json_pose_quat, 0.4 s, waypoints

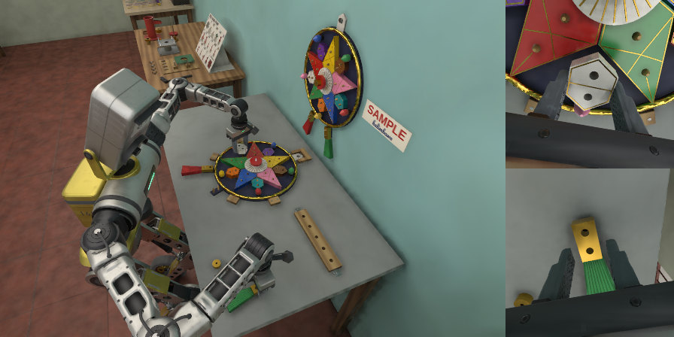R 446 -240 43, -1 -1 -100, 44 -90 0, 38. L 373 387 54, 0 0 -100, -78 -63 0, 47. Base. Camera 433 -613 900, 0 71 -70, 100 0 0
{"right": {"position": [0.446, -0.240, 0.043], "rotation": [0.003, 0.974, 0.228, -0.005], "gripper": 0.038}, "left": {"position": [0.373, 0.387, 0.054], "rotation": [0.000, -0.903, 0.430, 0.001], "gripper": 0.047}, "base": [0.000, 0.000, 0.000]}

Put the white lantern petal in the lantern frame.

{"right": {"position": [0.445, -0.238, 0.035], "rotation": [0.000, 0.975, 0.224, 0.000]}, "left": {"position": [0.374, 0.387, 0.046], "rotation": [0.000, -0.905, 0.426, 0.001], "gripper": 0.037}}
